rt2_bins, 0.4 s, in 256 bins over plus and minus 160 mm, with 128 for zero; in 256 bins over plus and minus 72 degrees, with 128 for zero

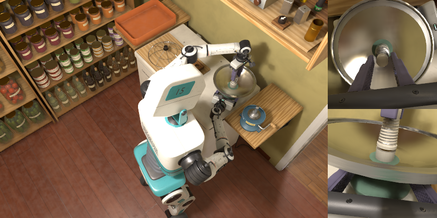R 604 233 29, 83 52 -21, 54 -84 1, 110. L 617 238 144, 0 0 -100, -97 -24 0, 40. Base. Camera -261 -577 1582, 22 48 -85, 89 -45 -2

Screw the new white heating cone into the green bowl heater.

0 128 128 128 128 128 128 36 128 128 128 128 128 212 175 128 128 128
